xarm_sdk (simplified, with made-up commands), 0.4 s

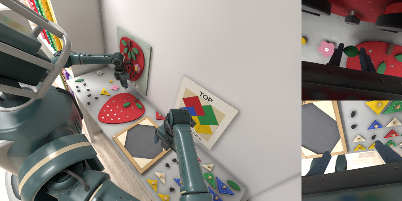R 369 -288 169, 1 0 -100, 8 -100 0, 110. L 531 263 66, 17 0 -99, -2 -100 -1, 39. Base. Camera 79 -434 742, 52 49 -70, 75 -66 9
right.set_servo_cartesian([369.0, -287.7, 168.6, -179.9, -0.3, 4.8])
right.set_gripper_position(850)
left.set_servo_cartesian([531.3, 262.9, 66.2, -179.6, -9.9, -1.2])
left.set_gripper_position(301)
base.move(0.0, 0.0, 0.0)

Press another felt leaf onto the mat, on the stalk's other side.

right.set_servo_cartesian([369.0, -288.0, 168.8, -179.8, -0.3, 4.7])
left.set_servo_cartesian([523.4, 201.5, 60.8, -179.8, -9.7, -0.2])
left.set_gripper_position(222)
base.move(-0.1, 0.0, 0.0)
